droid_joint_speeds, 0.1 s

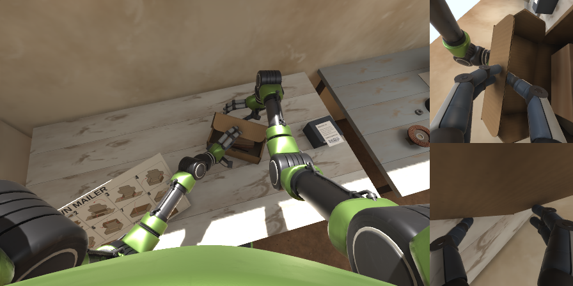R joints -5 27 67 2 -94 -88, 622 -79 114, -4 67 -74, -3 74 67, 100, tips 0 -59 146, 12 59 146, -12 58 146. L joints -28 -13 97 28 -30 -34, 500 -78 170, 70 -70 14, 10 -9 -99, 4, tips 0 9 145, 12 -8 145, -12 -16 148. Torso joints 737. Base. Camera 94 1 902, 44 1 -90, 2 -100 0

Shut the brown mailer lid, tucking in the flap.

[0.00, 0.00, 0.00, 0.00, 0.00, 0.00, 0.23, 0.000, 0.000, 0.000, 0.000, 0.000, 0.000, 0.000, 0.000, 0.000, -0.17, 0.09, 0.37, -0.96, -1.15, 1.00, 0.96, 0.000, 0.014, 0.000, 0.000, -0.018, -0.001, 0.000, -0.017, 0.001, 0.000, 0.000, 0.000, 0.00]
